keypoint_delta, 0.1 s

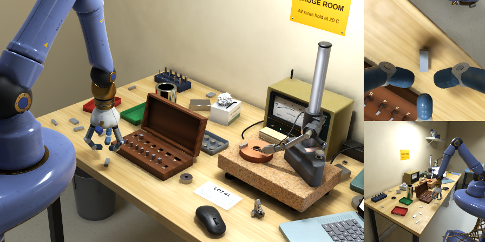R -208 883 1408, 0 100 0, -83 0 56, 24, tips 0 -21 132, 17 10 132, -17 10 132. Base. Camera 942, 2 48 87, 100 -3 0

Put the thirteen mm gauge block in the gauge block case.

R500504500500500500500501500t500500500i500500500m500500500 B500500500
